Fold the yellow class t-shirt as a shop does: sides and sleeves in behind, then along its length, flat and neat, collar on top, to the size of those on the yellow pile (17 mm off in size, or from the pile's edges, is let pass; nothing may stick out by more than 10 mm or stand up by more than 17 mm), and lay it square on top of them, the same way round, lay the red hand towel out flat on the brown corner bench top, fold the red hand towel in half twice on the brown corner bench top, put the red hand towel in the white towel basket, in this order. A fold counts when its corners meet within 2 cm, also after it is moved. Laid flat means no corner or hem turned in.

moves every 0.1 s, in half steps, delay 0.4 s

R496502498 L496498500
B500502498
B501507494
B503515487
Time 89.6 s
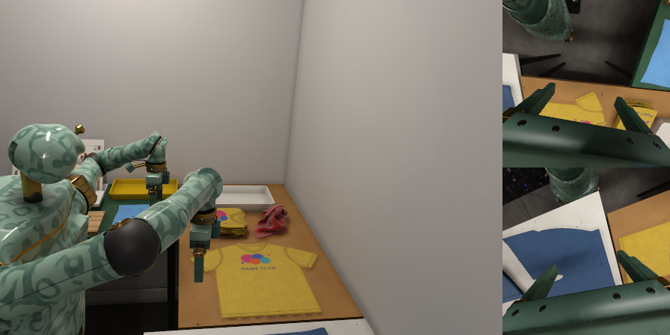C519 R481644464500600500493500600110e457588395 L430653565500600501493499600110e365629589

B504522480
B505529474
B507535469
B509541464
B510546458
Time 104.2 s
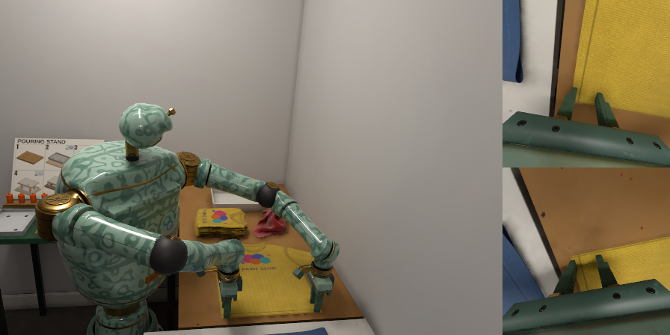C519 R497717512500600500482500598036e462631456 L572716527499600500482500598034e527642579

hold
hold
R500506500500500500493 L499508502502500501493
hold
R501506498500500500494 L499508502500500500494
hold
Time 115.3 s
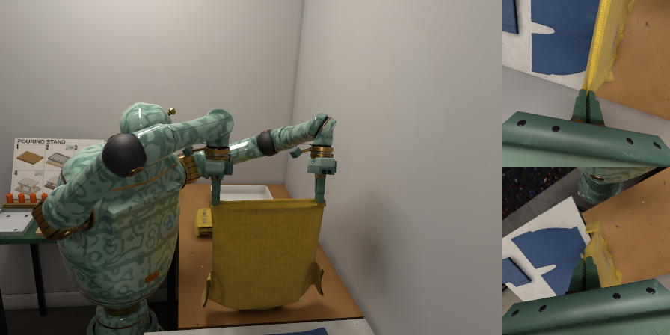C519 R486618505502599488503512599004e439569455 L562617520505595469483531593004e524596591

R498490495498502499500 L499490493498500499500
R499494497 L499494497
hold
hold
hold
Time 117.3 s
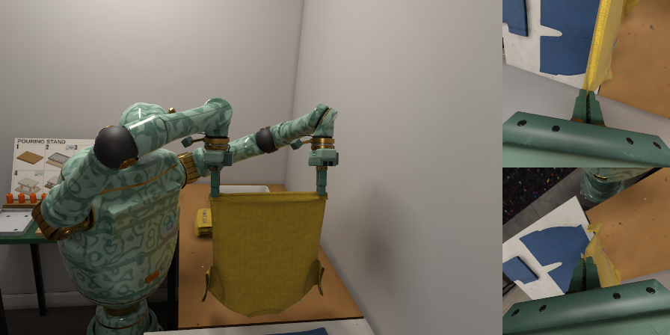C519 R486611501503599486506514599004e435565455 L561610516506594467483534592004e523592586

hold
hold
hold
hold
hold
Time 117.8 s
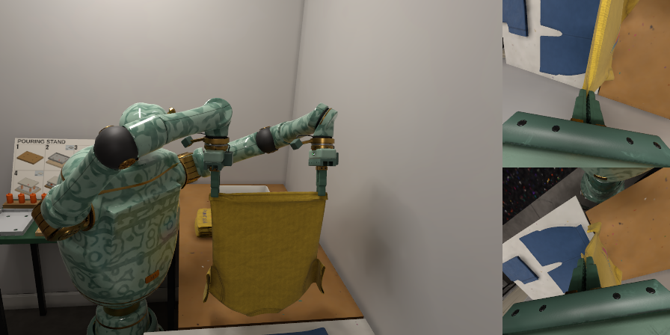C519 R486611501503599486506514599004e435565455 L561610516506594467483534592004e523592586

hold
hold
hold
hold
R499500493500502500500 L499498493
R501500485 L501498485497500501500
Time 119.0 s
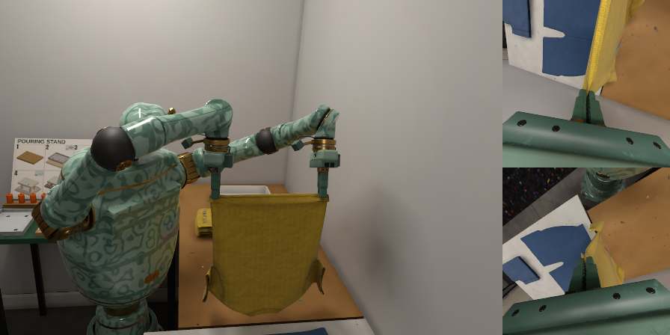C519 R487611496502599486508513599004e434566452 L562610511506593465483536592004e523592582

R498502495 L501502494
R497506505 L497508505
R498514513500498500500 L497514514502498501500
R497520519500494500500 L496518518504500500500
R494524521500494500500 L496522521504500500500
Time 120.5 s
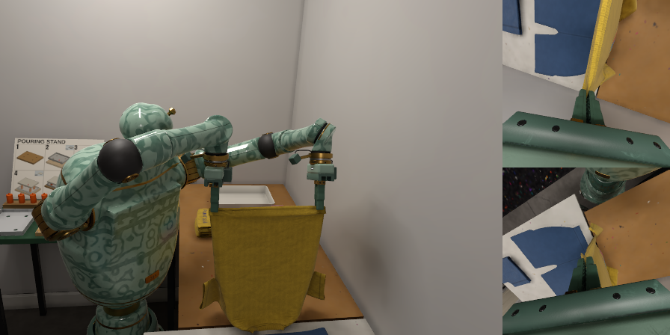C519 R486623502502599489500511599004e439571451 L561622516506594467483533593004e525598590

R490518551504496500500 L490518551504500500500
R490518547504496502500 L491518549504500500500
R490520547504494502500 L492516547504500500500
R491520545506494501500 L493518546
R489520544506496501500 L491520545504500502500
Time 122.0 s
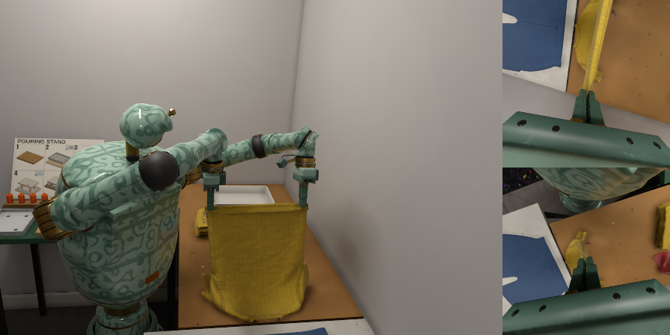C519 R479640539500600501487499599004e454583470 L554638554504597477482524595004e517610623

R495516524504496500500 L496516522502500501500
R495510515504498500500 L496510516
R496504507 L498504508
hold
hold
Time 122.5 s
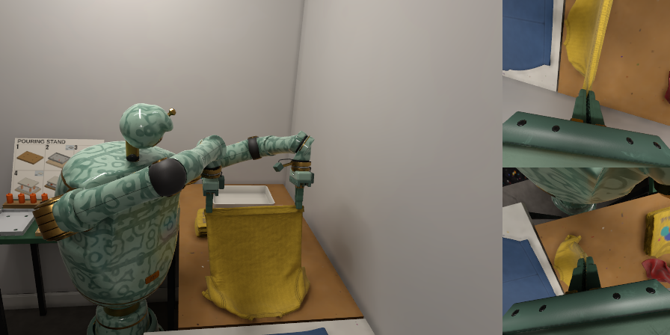C519 R477647549499600507483493598004e458588475 L552645564504598478482522596004e512614630

hold
R498500499
hold
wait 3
R499498497 L499500497 B500500501
R500498496 L499500493 B500500503
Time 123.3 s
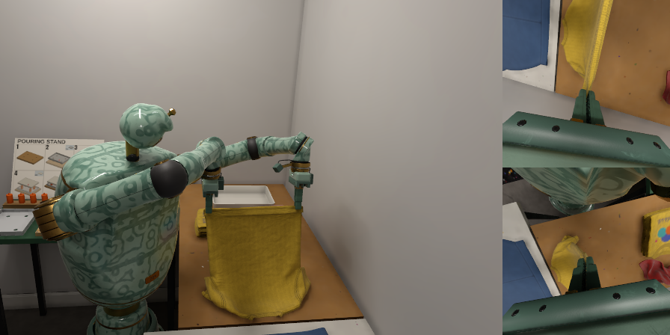C519 R476648550499600508482492598004e459590476 L552646565503598479482521596004e511615632

R498500495500502500500 L501498489500502500500 B500501505
R497500492 L501498485 B499501506
R500500491500502500500 L500500482500504500500 B499501507
R499498488500504500500 L500498478501504498500 B499501508
R499498484 L502498474501504498500 B500502510
R499500484500504500500 L503500470500504500500 B500502512
R499500484499506502500 L504500469500506500500 B499502513
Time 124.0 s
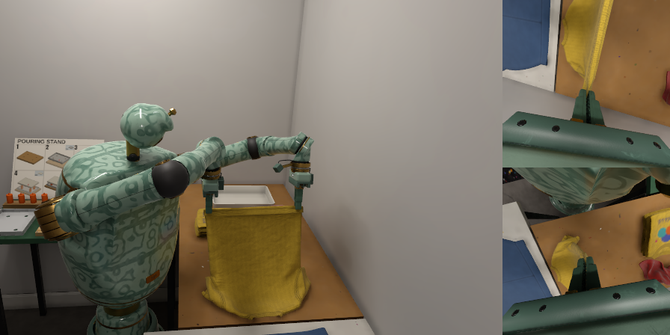C519 R476648550499600508482492598004e459590475 L552646565503598479482521596004e511614632

R501498480499506502500 L502498465500506500500 B499502514
R500498478500506500500 L499498462500506500500 B499502515
R500500478500506500500 L503500459500506500500 B499502517
R499500475500506500500 L503500457498508499500 B498502518
R499498475500508500500 L503498454498508499500 B498503519
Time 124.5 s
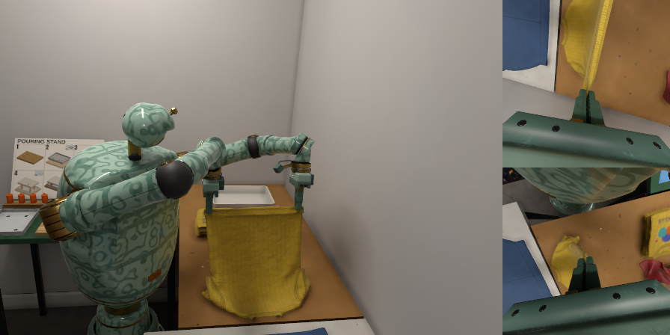C519 R477648550498600508482492598004e463589475 L552646565503598480482521596004e512613632

R499498475500508500500 L502498452500508500500 B499503519
R500500473500508500500 L503500450500508500500 B499503521
R500500469500508500500 L504500446500508500500e519488462 B498503522
R499498470500510500500 L503498445498508499500 B498503522
R497498470500510500500 L503498445499510497500 B499503522
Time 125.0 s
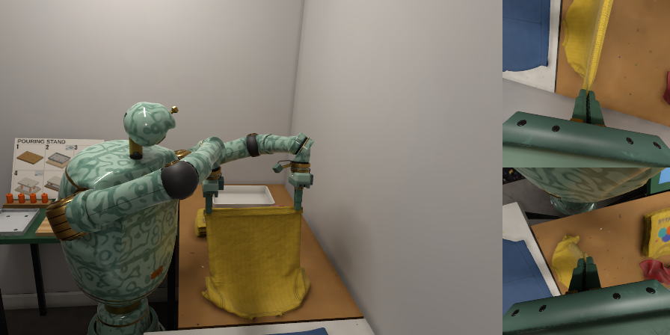C519 R476648550499600508482492598004e466589474 L552646564503598479482521596004e511612632

R500500469500508500500 L503500444500510500500 B499503523
R503500468502508501500 L505500440500510500500 B498504524
R500498469499510502500 L502500441498510499500 B498504524
R498498468499510502500e498508468 L502498443498510499500 B498504525
R499498466500510500500 L502498441500510500500 B498503525
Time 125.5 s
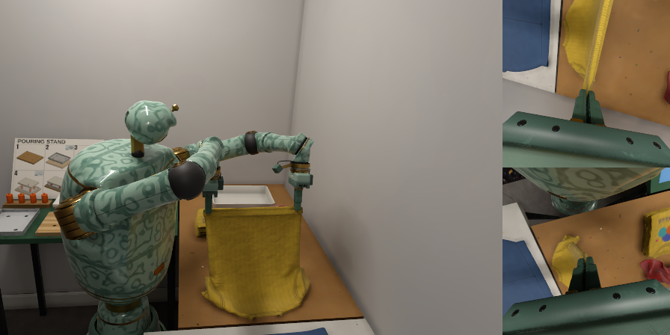C519 R477648549499600508482492598004e471589473 L552646564503598480483521596004e510609631

R500500464500510500500 L504500437500510500500 B498503525
R499498466500510500500 L502500438500510500500 B498503524
R498498468500510500500 L502498441498510499500 B498504524
R500498469500510500500 L502498441498510499500 B499504525
R501500467500510500500 L502500441500508500500 B499503524
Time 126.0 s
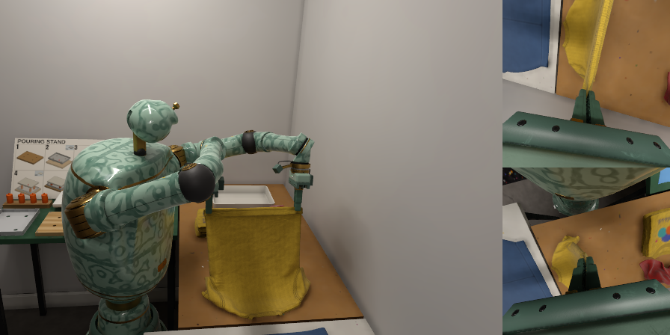C519 R477648549498600508482491598004e477590472 L552646564503598480483521596004e507608630

R501500467500508500500 L504500442500508500500 B498503523
R498498468500508500500 L502498441499510497500 B498503523
R499498470500510500500 L501498445499510497500 B498503523
R501500471500510500500 L503500448500508500500 B498503522
R501500471500508500500 L503500448500508500500 B499504521
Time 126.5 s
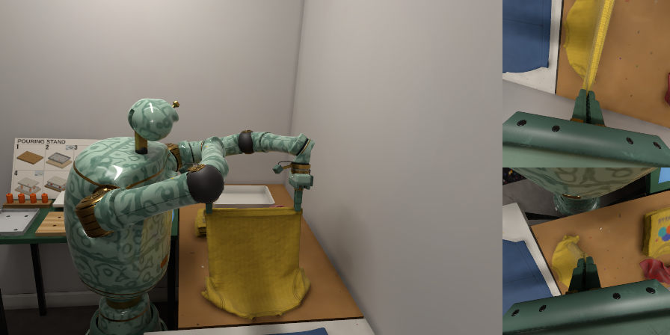C519 R477648549498600508483491598004e481590472 L552646564503598480482520596004e505608627

R498500472500506500500 L503500450500508500500 B499503521
R499498475500508500500 L503500454498508499500 B499503520
R499498475500508500500 L502500456498508499500 B498503518
R499498475500506500500 L501498458500506500500 B499503517
R498500477500506500500 L502498461500506500500 B499502517
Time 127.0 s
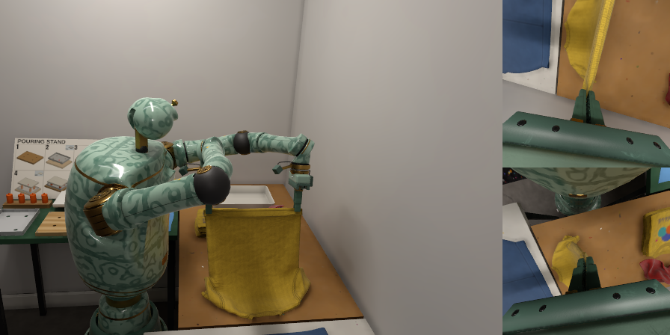C519 R477648549498600509482491598004e486591473 L552646563503598480483520596004e500607623

R499500479500506500500 L503498463501506498500 B499502515
R500500482500506500500 L502500465501506498500 B499502514
R499498484500504500500 L500498469500506500500 B499502513
R501498485500504500500 L500500473500504500500 B499501511
R500498487500504500500 L501500476500504500500 B499501509
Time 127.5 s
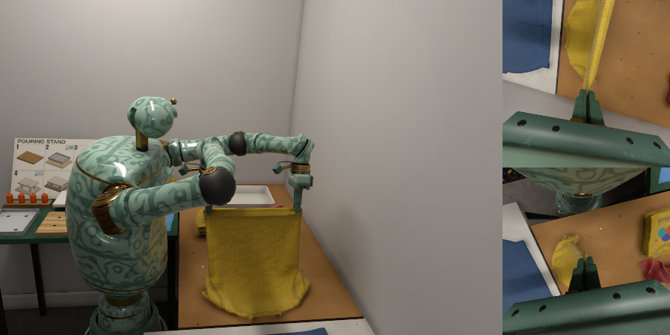C519 R476648549498600509482491598004e489591473 L552646564503598479483521596004e497608620

R497500487500504500500 L502500479 B499501509
R498500490 L499498484500502500500 B500501507
R498498495500502500500 L499498488 B500501506
R500498496 L500500491500502500500 B500501504
L500500496 B500500502
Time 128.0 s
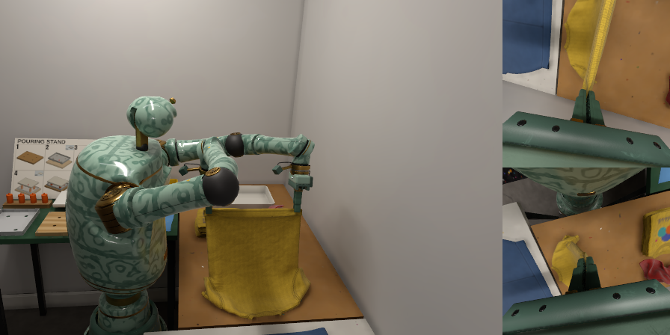C519 R476648549498600509482491598004e491592473 L552646563503598480483520596004e494608616

R498500499 L499498497
hold
hold
hold
hold
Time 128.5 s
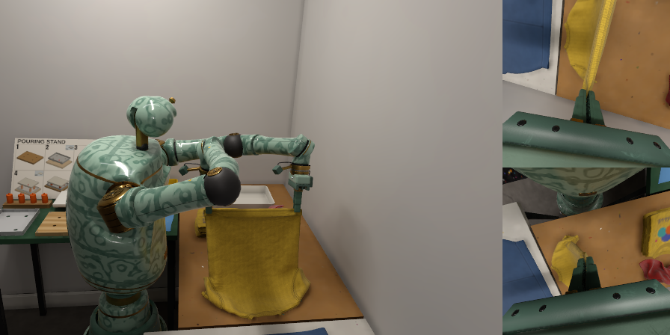C519 R477648549498600508482491598004e492592474 L552646563503598480483521596004e493608615

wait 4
R497502505 L497502505
R497508510 L496506512
R497514519 L496514521502500501500
R496520527498500499500 L497520530
R496528536 L496526536503500499500
R495532542498498499500 L495530542503498499500
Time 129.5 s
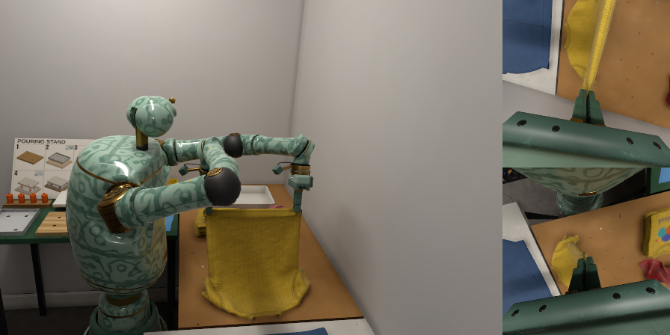C519 R476648549498600509482491598004e492592474 L552646563503598480483520596004e493608615

R494534544 L495534547504498500500
R493536546498500499500 L494536548504500500500
R493538546 L494536548504500500500
R493540546 L492536547504500500500
R495538542 L494538544504500500500
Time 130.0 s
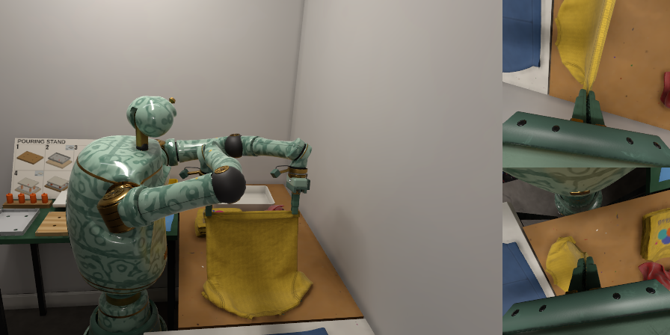C519 R475655559499600506482494598004e496595487 L551654573503598482482518597004e493612627

R495536538500500500500 L496536540
R494536535 L495534538504498500500
R495536533 L494534535
R496534531 L496534531504500502500
R496536531 L496538531504500502500
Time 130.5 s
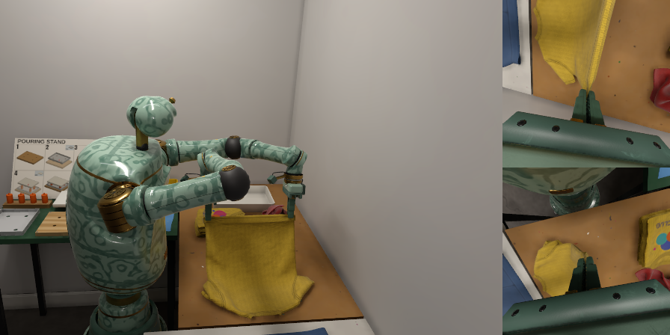C519 R474665570499600505482495598004e497599499 L549663584503599485482515597004e492617636

R496538531 L497538532504500500500
R496538531 L496538531504500500500
R494538530 L497538530504500500500
R495538529 L497538530504500500500
R497538528 L497538528504500500500
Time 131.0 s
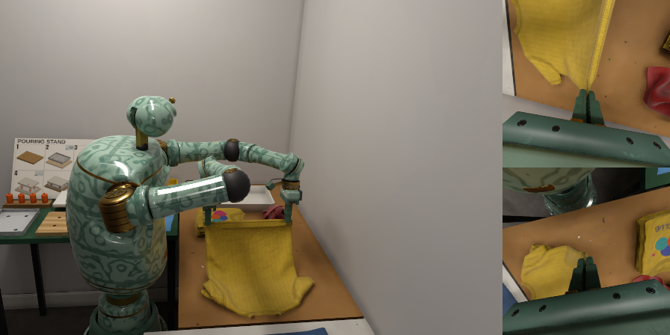C519 R473675579499600505482495598004e498605509 L548673594502599488481512598004e490622643

R496536527 L496538527504500500500
R497536525 L497536525504500500500
R497536523 L496536522504500500500
R496534522 L496534521504500500500
R496532521 L498532521504500500500
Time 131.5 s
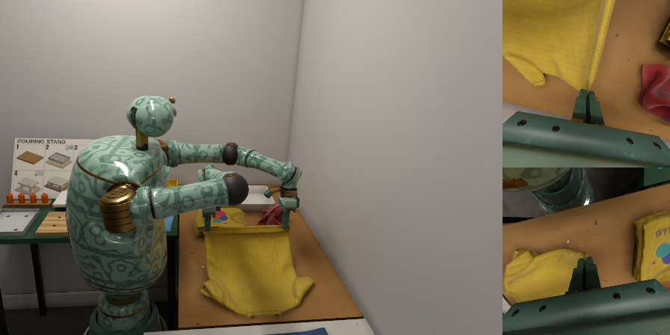C519 R472686587499600505482495598004e497612518 L547684602501600492482508598004e488628647

R497532519 L496532521504500500500
R497532519 L497532519506500501500
R496532516 L496532516
R496530516 L497530514504500500500
R497528514 L497528514
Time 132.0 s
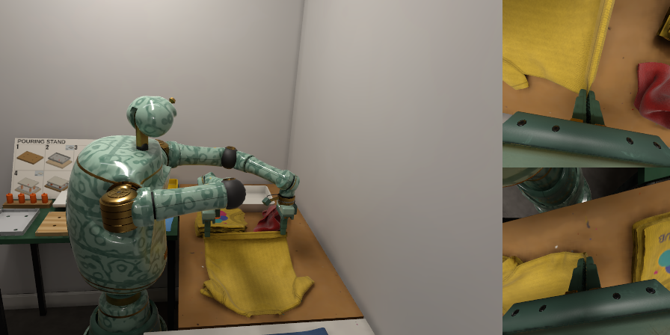C519 R471696593499600505482495598004e495619525 L546694608501600496482504598004e486633649

R497526514 L497526514
R498524513 L498524513
R496522512 L496522512
R497520510 L497522510
R497520510e494522508 L497520510
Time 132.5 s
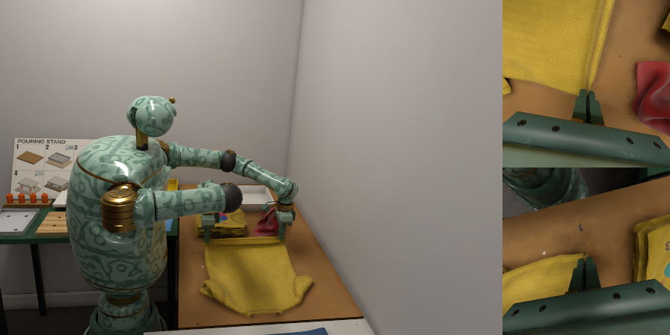C519 R470705598499600505482495598004e492625530 L546703613500600500482500598004e485637650

R497520510 L497520510
R496520509 L497518510
R498516508 L498516508
R499512506 L499512506
R498510504e496514503 L498510504
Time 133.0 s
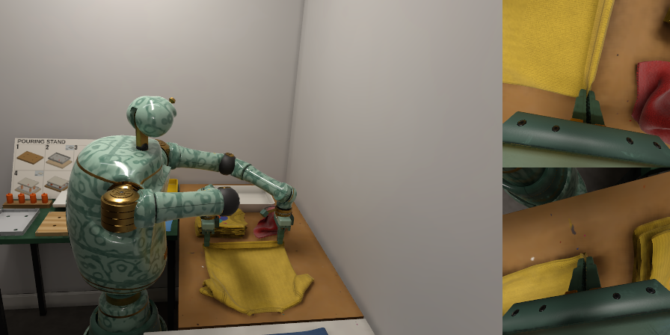C519 R470711601499600505482495598004e490630533 L545709616500600500482500598004e484640651

R498506504e497514501 L498506504
Re498510499
hold
hold
hold
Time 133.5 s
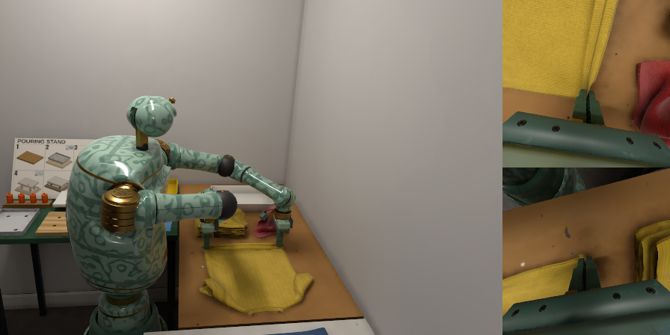C519 R470716603499600505482495598004e489634535 L545714618500600500482500598004e483643651

hold
R499500502502500501510 L499500502502498501510
R497500505504500500514 L497500505504498502515
R498500508506500501500 L498498508504500500500
R496498512508500502506 L497496510506500501505
R496496516510500503500 L497496514508500502500
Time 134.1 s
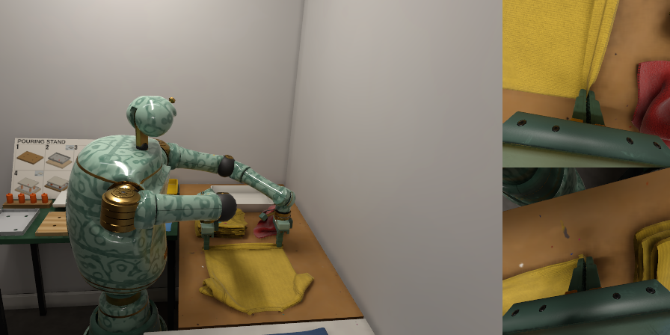C519 R470716603499600506482494598013e489635535 L545714619500600500481500598014e483643651

R496496518513500502504 L496498518508500502504
R496498521513500502500 L496496522511500501500
R496496521513500502500 L496496522513500502500
R496494518511500501500 L496494518510500503500
R496494513508500502505 L496492512506502501505
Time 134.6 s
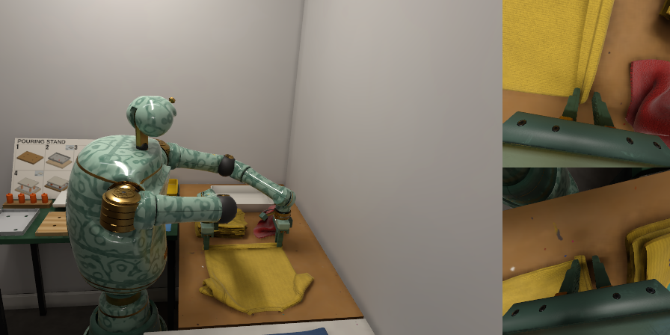C519 R469715607497599514482486597028e489637534 L544714622499600506481494598028e483642651

R497488505 L499486506
R498482499 L499482502502500501500
R500472496 L498472499
R500466496500500500503 L498466499500500500503
R501464494 L500462500
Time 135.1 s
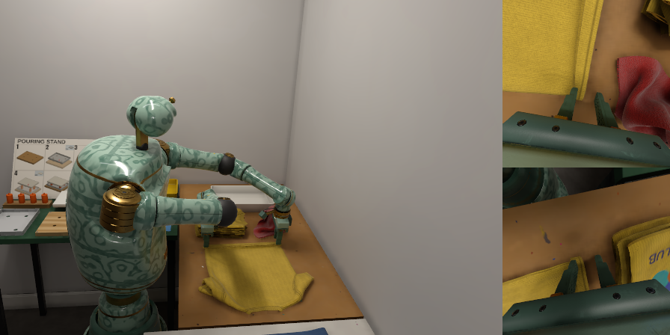C519 R468714611496598521482478596033e489638533 L543712626498599513482487597033e483640651

R499468493 L500466500
R500472496 L500472500
R499480497 L500482500
L500490500
hold
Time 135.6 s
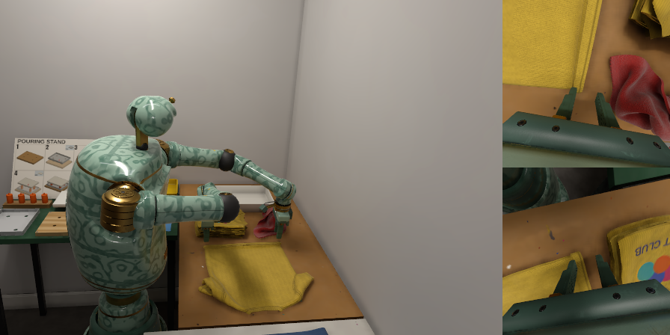C519 R468706610496598522483478596036e491634531 L543704626498599513482486597036e484637653

L498498499
hold
R501500498500500500497 L498500499500500500497
R505502494498500499500 L497502492
R510506489496500498490 L495506482498500499492
R517510479492500498500 L492512471496500498500e504500496
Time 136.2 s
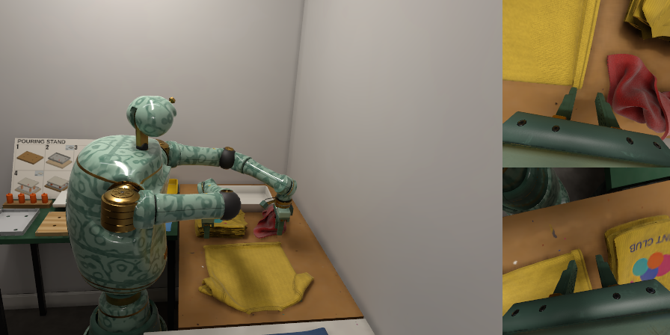C519 R468703609496598522482478596036e492631531 L543701626497599514482486597036e484634653

R524514474487500498492 L489516463496500500492
R528518471486500497500 L487518458494500499500
R526520470486500497497 L487520458494500499497
R521520475488500496500 L490520466494500499500
R515520483492500498500 L495520475
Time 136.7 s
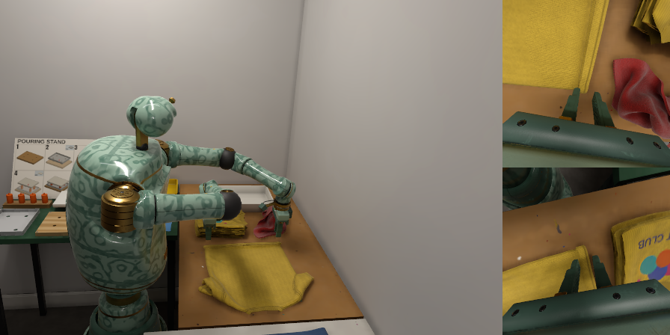C519 R471705606497598517482483597016e492631530 L542703622498599512482488598017e484635653

R507520490494500499500 L496520485496500498500
R501520494 L499518493
R500518496498500499500 L499518497498500499500
R499518497498500499500 L499518497497500501500
R499516497 L501516498
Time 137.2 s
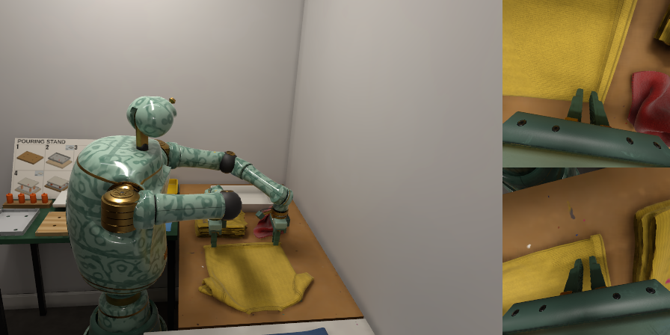C519 R477711600498600506482493598013e492631530 L540709613499600507482493598014e485639650

R498512499 L498514499
R500510500 L498510499
R500508500 L500506500
R498504499 L500504500
R498504499500500500505 L498504499498500499505
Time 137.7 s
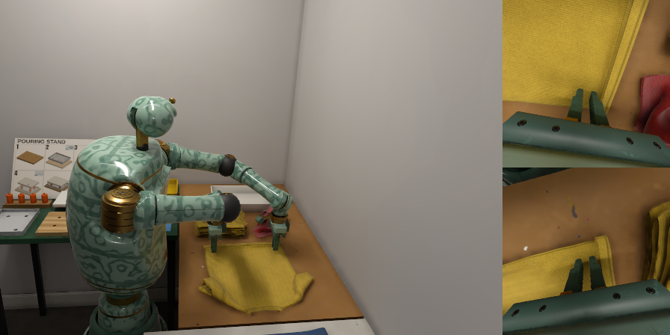C519 R477716599499600505482495598013e492633531 L541714612499600505482494598014e485642649

R499504502 L499502502
R498502504500500500511 L497500505500500500508
R497502505 L498500508
R498504508500500500510 L498498508500500500510
R496504512 L499498511
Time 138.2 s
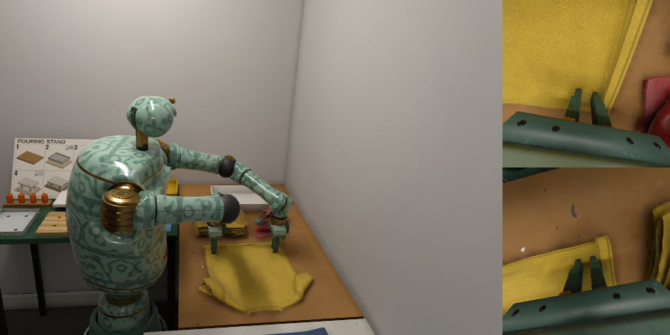C519 R477717600499600505482495598018e491634531 L541716612499600505482495598019e484642649

R496502512500500500510 L498500513500500500510
R496502512 L498500513
R496502512502500501510 L496498512500500500510
R496502512 L496498512
R496502512500500500510 L497500510501500498510
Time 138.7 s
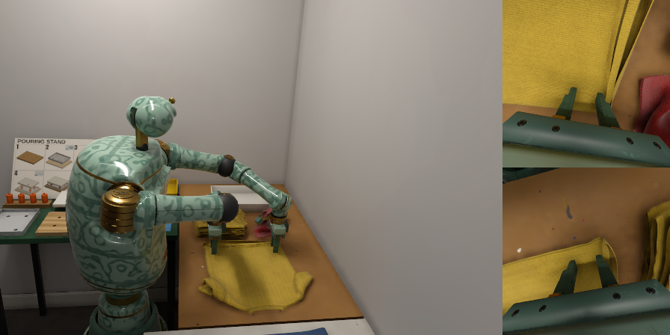C519 R477717602499600505482495598046e490634533 L540715614499600505482495598046e484642650

R496502512e493518505 L497500510
R496502512502500501508e494528499 L498498513502500501508
R498502513e495528497 L499498511
R497502510503500499503e495526502 L498500508500500500504
R496502507e496524498 L498500508
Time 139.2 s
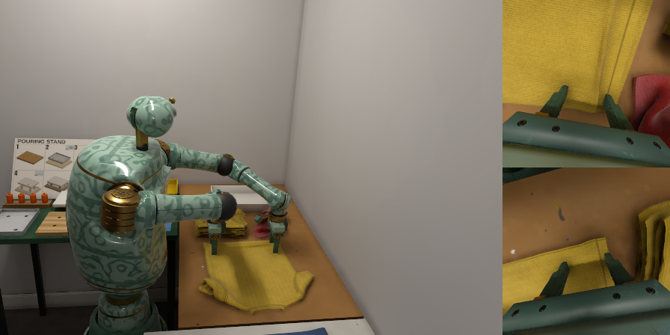C519 R476717604499600504482496598067e489635535 L539715617500600505482495598066e482642653

R497502505e496520498 L499498506
hold
hold
R499502502
hold
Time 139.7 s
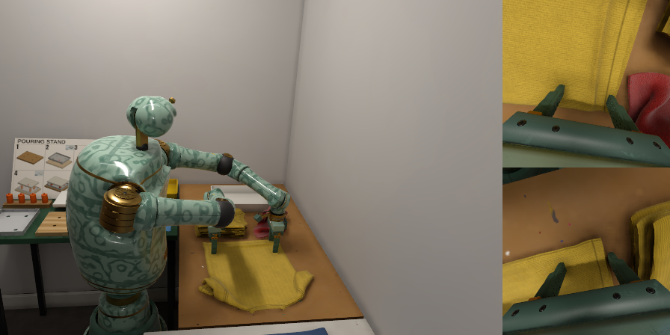C519 R476716607499600504482496598078e487641536 L539715620499600505482495598078e482642654

hold
R499496502 L499494502
R499490502 L499488502
R500482500 L500478500
R499474497 L499472497
R499470497 L498470499
R500472496500500500497 L497472501
R499476488499504502497 L496474500500504500500
